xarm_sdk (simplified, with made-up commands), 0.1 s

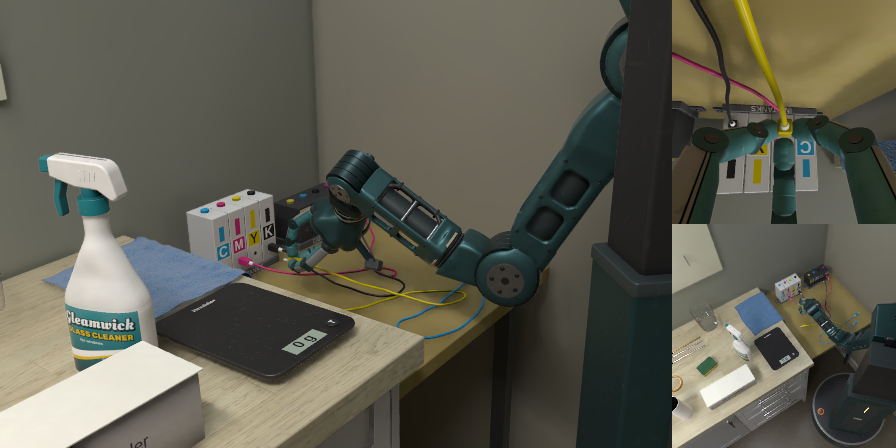R 389 436 70, 44 61 -66, -51 77 37, 8, tips 0 -14 152, 13 8 152, -7 4 149. Base. Camera -862 482 607, 93 -9 -36, -11 -99 -3
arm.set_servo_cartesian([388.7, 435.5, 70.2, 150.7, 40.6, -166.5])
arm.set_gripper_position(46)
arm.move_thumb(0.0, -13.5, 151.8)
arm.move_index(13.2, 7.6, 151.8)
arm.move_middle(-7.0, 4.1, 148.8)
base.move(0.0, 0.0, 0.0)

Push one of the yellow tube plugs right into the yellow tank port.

arm.set_servo_cartesian([427.4, 457.4, 66.1, 150.7, 40.6, -172.9])
arm.set_gripper_position(0)
arm.move_thumb(0.0, -5.5, 148.8)
arm.move_index(3.2, 1.6, 146.8)
arm.move_middle(-3.0, 2.1, 146.8)
